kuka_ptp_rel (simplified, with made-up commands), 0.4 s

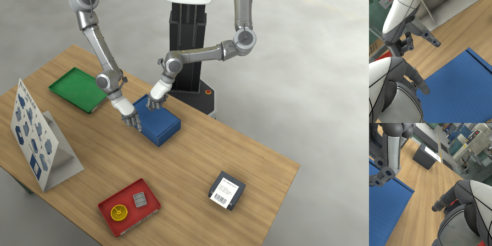R joints 77 48 -117 79 60 3 33, 759 -207 923, 13 7 -99, 65 75 14, 72, tips 9 -10 133, 17 108 136, 7 47 80, -11 44 71. L joints 61 19 -74 88 40 -61 47, 644 -101 938, -7 6 -100, -78 63 9, 41, tips 13 -12 130, 16 -90 131, 7 -47 80, -11 -43 71. Torso joints 852. Base. Camera 1558 46 2052, -59 -1 -81, -7 100 4

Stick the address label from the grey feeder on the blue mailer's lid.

R: PTP_REL {A1 -3.31, A2 2.52, A3 6.36, A4 3.06, A5 -2.34, A6 -4.10, A7 -1.49}
R: GRIP(72.1)
R: SET_thumb({thumb_x -0.6, thumb_y 3.1, thumb_z 0.8})
R: SET_index({index_x -1.0, index_y -2.5, index_z 1.7})
L: PTP_REL {A1 -1.18, A2 3.12, A3 0.51, A4 4.14, A5 -0.54, A6 -1.13, A7 0.72}
L: SET_thumb({thumb_x -0.1, thumb_y -0.1, thumb_z -1.0})
L: SET_index({index_x 0.0, index_y 1.1, index_z -1.0})
